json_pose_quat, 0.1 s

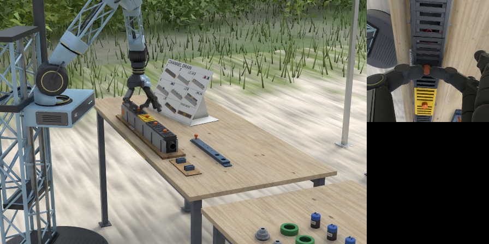R 342 413 100, 0 -4 -100, 85 53 -2, 9, tips 0 -19 158, 30 96 175, 0 13 159, -30 96 176. Base. Camera 989 -2410 925, -14 94 -30, 99 15 0
{"arm": {"position": [0.342, 0.413, 0.100], "rotation": [0.009, 0.486, 0.874, -0.017], "gripper": 0.009, "thumb": [0.000, -0.019, 0.158], "index": [0.030, 0.096, 0.175], "middle": [0.000, 0.013, 0.159], "ring": [-0.030, 0.096, 0.176]}, "base": [0.000, 0.000, 0.000]}

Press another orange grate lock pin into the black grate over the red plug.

{"arm": {"position": [0.344, 0.412, 0.089], "rotation": [0.009, 0.486, 0.873, -0.017], "gripper": 0.000, "thumb": [0.000, -0.001, 0.147], "index": [0.030, 0.098, 0.174], "middle": [0.000, -0.013, 0.142], "ring": [-0.030, 0.098, 0.175]}}
